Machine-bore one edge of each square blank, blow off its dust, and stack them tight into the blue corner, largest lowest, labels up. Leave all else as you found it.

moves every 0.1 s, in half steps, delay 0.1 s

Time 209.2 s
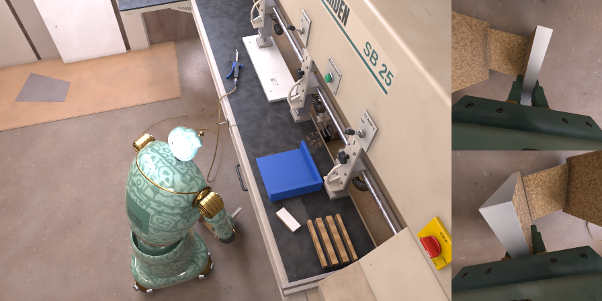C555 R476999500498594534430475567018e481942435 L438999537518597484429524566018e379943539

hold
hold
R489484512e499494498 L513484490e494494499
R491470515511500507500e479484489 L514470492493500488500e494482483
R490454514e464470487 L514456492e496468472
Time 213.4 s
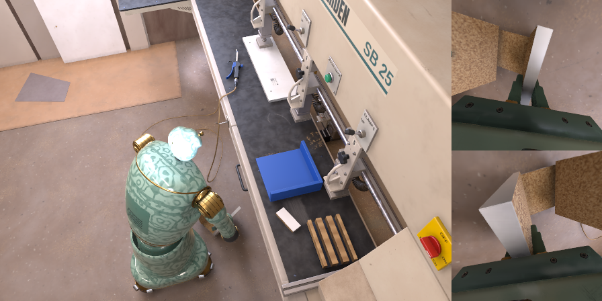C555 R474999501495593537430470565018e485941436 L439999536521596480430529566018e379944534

L499496498e500494545
Le501492544
Le506492543
L500496500e508492542
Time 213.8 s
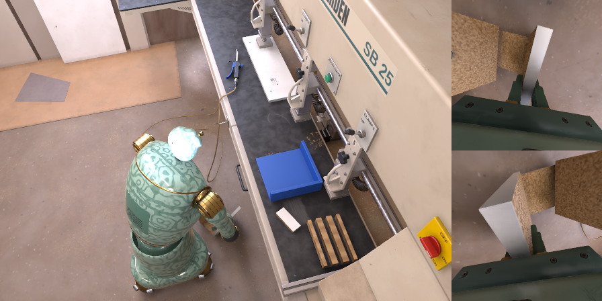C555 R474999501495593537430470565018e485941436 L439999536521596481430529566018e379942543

L500496500497500499500e511492540
Le509494530
L498498501
hold
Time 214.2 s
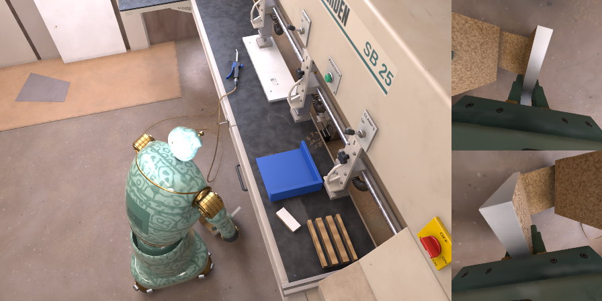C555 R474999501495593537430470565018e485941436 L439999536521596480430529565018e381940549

hold
R498498497496502493500 L507492507508498497500
R497498495490502487500 L512488516517494497500
R497498495486502485500 L514486519520492497500
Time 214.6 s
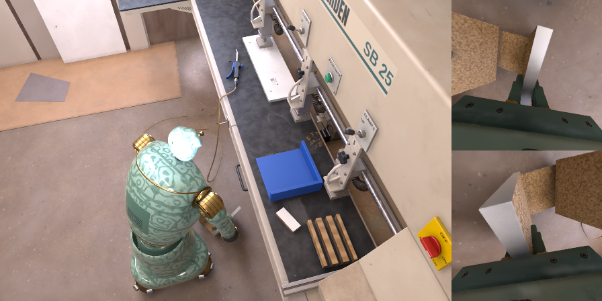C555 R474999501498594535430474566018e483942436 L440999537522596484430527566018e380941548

R500498496488502484500 L514488519520492497500
R497504495490500487500 L517488520520492497500
R494510499 L514488519520492497500
R497516502499500498500 L514488519520492497500
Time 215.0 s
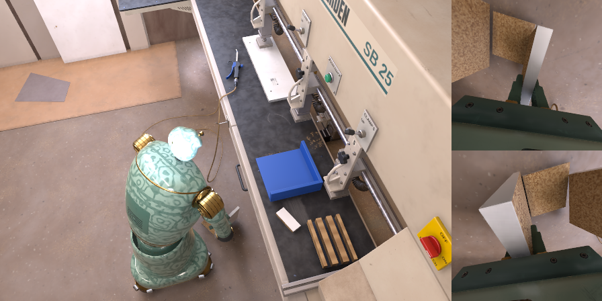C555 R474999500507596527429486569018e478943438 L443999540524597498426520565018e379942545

R498516504 L512490519520492497500
R498516504 L511496514514494496500
R497516502 L507506507508496497500e516502492
L506512501504498500500e523502495
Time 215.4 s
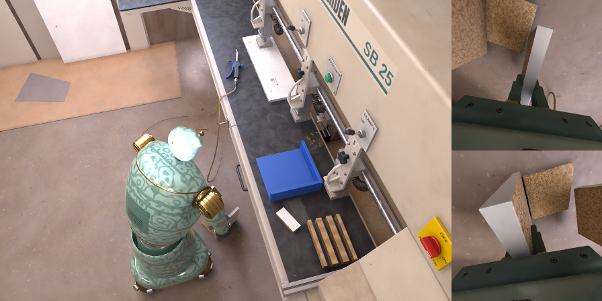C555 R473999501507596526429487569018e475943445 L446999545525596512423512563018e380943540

R500500500 L505514497e524502492
L502518496e524502492
L502516496e524502492
L502508499e513502494
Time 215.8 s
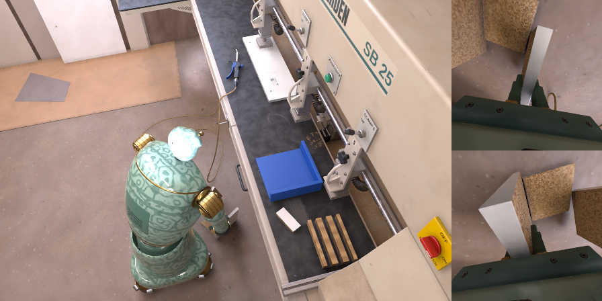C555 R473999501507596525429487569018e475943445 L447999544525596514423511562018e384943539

Le505502497
L499502498
hold
hold
R498498504 L501500497
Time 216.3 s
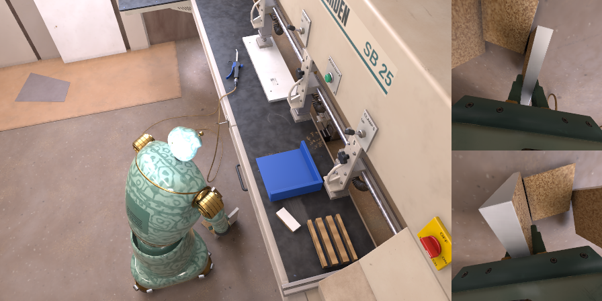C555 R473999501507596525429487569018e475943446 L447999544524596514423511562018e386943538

R494496506 L504498495
R494496509 L505498492498500497500
R495496508506500501500 L506498494497500495500
R497494507507500503500 L506498494496500493500
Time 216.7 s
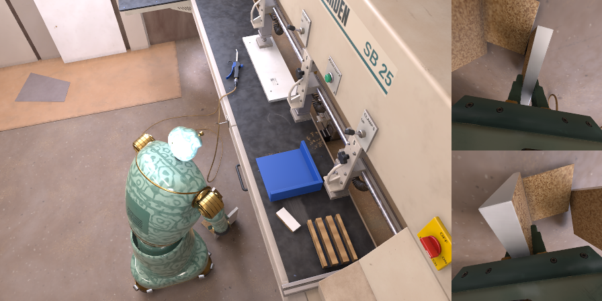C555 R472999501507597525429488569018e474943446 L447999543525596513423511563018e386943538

R494494509508500505500 L509496492
R492494510509500506500 L510496489495498492500
R490494511 L511496488492498491500
R487494513513500509500 L511496488491498489500
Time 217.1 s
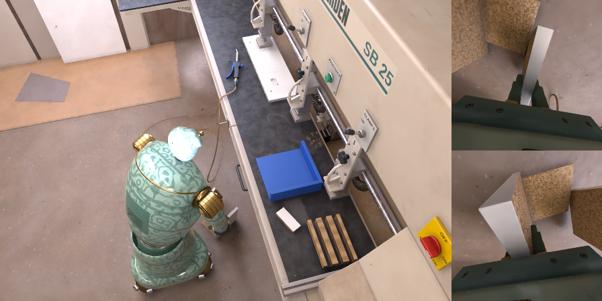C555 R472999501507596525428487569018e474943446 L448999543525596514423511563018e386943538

R485492514 L513496487490498487500
R485492517514500510500 L515494486489498486500
R483492518515500512500 L515494483487496487500
R481492519516500514500 L517494482486496485500
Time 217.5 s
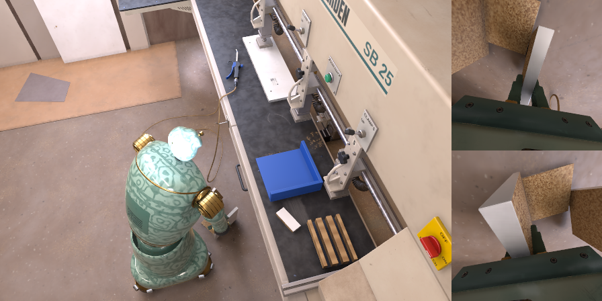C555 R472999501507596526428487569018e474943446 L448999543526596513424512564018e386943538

R479490520517502515500 L519494481485496483500
R482488521 L517490482
R484484520 L517486482
R486480518 L515484483
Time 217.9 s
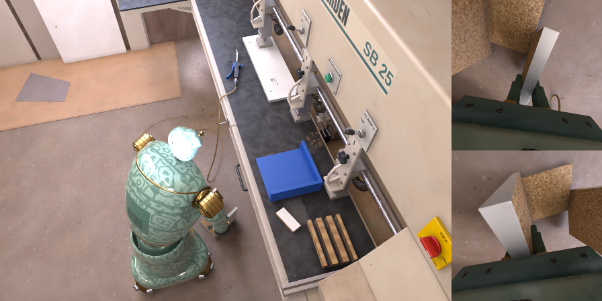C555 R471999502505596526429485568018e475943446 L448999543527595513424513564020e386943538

R485480517 L514482482
R485476517 L514478482
R485472517e525498475 L516472480
R485468517e525498472 L514470482
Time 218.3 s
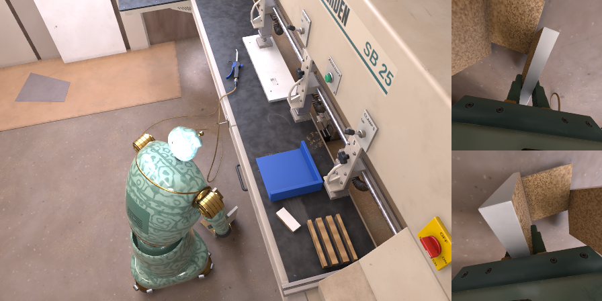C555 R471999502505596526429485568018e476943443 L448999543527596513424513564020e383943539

R485470517e521498473 L513470483
R483478515e513500480
R486486516e510500489 L515486483
Re507500493
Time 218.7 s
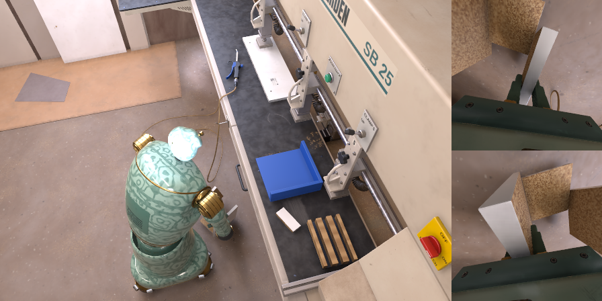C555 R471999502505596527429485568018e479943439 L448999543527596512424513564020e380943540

hold
hold
B500501498
B499507491
B497516477
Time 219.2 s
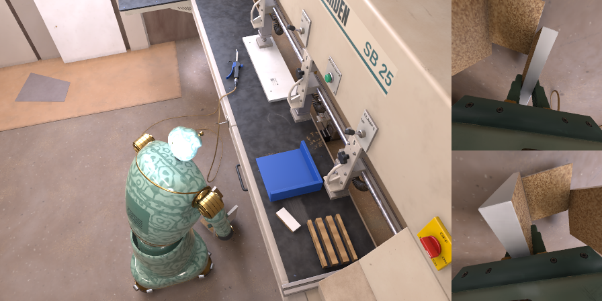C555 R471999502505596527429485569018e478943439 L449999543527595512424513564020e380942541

B496526462
R485488517 B495536449
B495543439
B494549430
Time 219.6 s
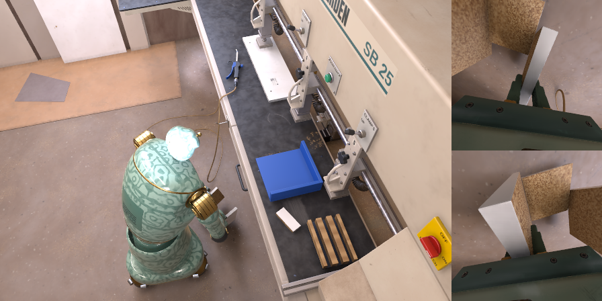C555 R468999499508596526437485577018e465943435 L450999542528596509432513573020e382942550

B494552426
B494554423
B494553426
B495550429
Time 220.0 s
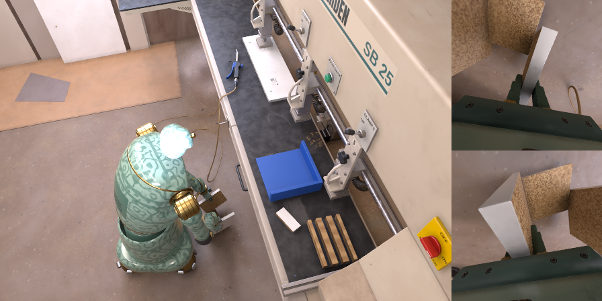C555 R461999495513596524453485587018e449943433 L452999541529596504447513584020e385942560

B495545436
B495537447
B496529459
B497519473
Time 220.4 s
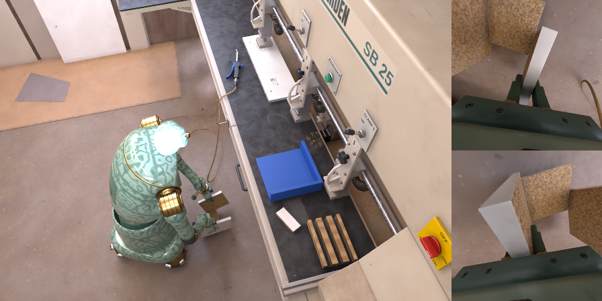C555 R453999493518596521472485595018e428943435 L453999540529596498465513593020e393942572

B499509487
hold
hold
hold
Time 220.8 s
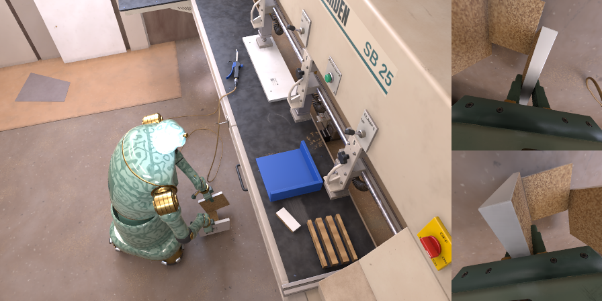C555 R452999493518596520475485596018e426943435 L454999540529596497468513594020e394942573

hold
R498486523e497496495 L505488478e490496504
R498474523e476488496 L509474480e478488490
R500456523519500500500e461472501 L511456479481496493500e467474478
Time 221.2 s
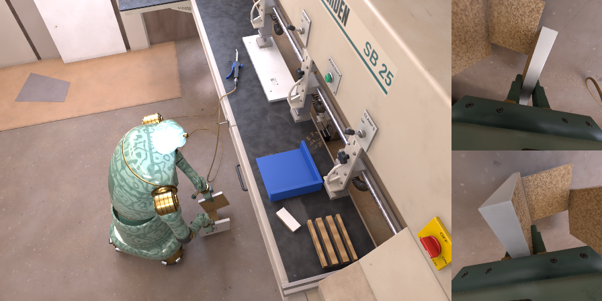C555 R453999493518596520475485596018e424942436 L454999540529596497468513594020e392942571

R499442522e455462500 L511440479e465462475
R497432521e456456497 L507434481e464456476
R494438520e467456500 L506440480e473456479
R492446521e474456504 L503448479e481456481
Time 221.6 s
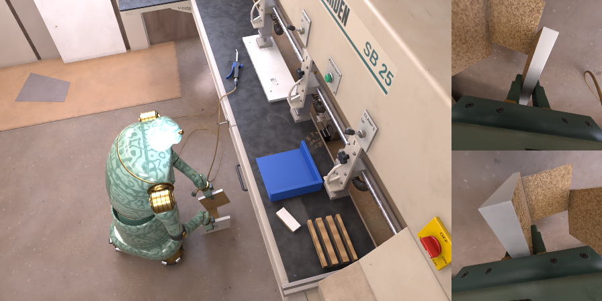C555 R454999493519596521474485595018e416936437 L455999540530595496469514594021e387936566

R492450521e478456507 L502450480e486456481
R489454521e480456510 L499454479e489454479
R488466519518502506500e489458516 L501468478483496496500e500456477
R487482520e495476515 L501484478e503474482
